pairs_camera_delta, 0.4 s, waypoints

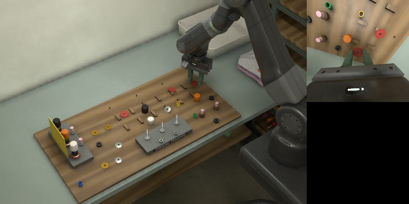R 165 -81 1854, 0 71 70, -86 -35 36, 31. Base. Camera 2091, 0 -71 -70

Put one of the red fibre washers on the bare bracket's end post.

position x=-34 y=+30 z=-85 rotation rx=+0.1 ry=-18.3 rz=-18.3 grip=-2 | base forward=+0 left=+0 turn_left=+0.0
